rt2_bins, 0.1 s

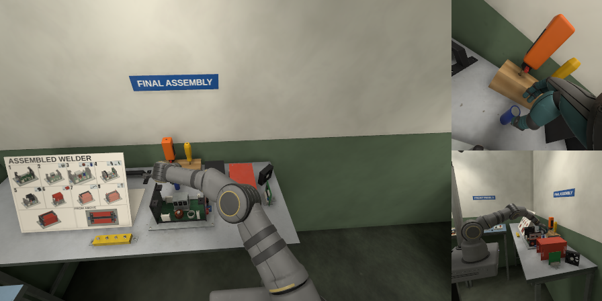R 610 346 79, 13 10 -99, 97 -23 11, 42, tips 13 12 105, 18 67 105, 3 66 105. Base. Camera 25 154 713, 77 -5 -64, -7 -100 0

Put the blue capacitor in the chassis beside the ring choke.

0 128 128 124 128 128 128 121 128 128 128 128 128 128 128 128 128 128 128 128
